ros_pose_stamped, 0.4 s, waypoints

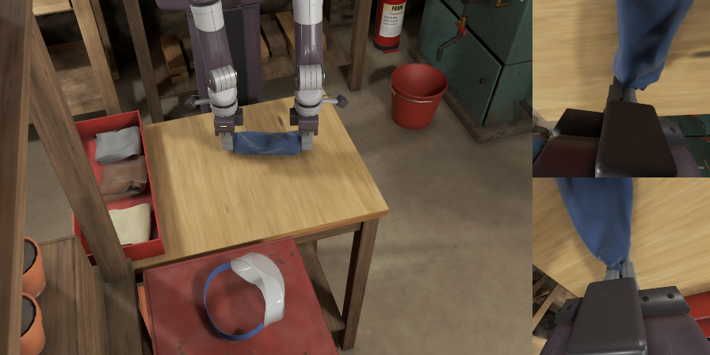R 474 -101 838, -1 0 -100, 97 -24 -1, 8. L 530 105 838, 0 -1 -100, -97 24 0, 6. Base. Camera 1555 -219 1874, -66 14 -74, 23 97 -3
right_pose: {position: {x: 0.4744, y: -0.1005, z: 0.8375}, orientation: {x: -0.787, y: -0.617, z: 0.004, w: 0.001}}
right_gripper: {position: 0.0077}
left_pose: {position: {x: 0.5295, y: 0.1046, z: 0.8382}, orientation: {x: 0.618, y: -0.787, z: 0.002, w: 0.002}}
left_gripper: {position: 0.0063}
base: {forward: 0.0000, left: 0.0000, turn_left: 0.000}

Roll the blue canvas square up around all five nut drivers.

right_pose: {position: {x: 0.4792, y: -0.1014, z: 0.8308}, orientation: {x: -0.787, y: -0.617, z: 0.004, w: 0.001}}
right_gripper: {position: 0.0083}
left_pose: {position: {x: 0.5346, y: 0.1032, z: 0.8328}, orientation: {x: 0.618, y: -0.786, z: 0.002, w: 0.002}}
left_gripper: {position: 0.0059}
